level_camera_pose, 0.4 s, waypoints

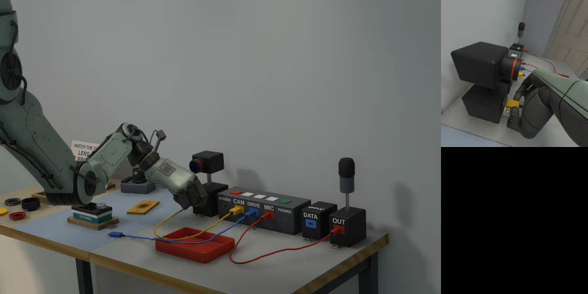R -105 613 1913, 33 90 29, 70 -3 -71, 5, tips 20 38 128, 24 72 132, 8 54 75, -14 52 67. Base. Camera 649, -1 23 97, 100 6 0
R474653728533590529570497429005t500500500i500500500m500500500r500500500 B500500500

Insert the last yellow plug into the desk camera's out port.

R474653730533590529570497429000t505521490i505479487m500501499r500500499
